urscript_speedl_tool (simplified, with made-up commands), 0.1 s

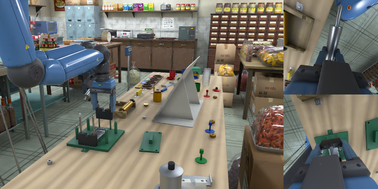R -155 345 984, 2 100 7, 96 0 -28, 71. L -270 353 1243, 0 100 1, -100 0 1, 31. Base. Camera 1273, 0 28 96, 100 -1 0

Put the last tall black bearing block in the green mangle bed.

right: speedl(in_tool([-0.010, 0.000, 0.129, 0.00, 0.00, 0.00]), a=5)
right: rq_move(89)
left: speedl(in_tool([0.000, 0.000, 0.000, 0.00, 0.00, 0.00]), a=5)
left: rq_move(255)
set_base([0.000, 0.000, 0.00])
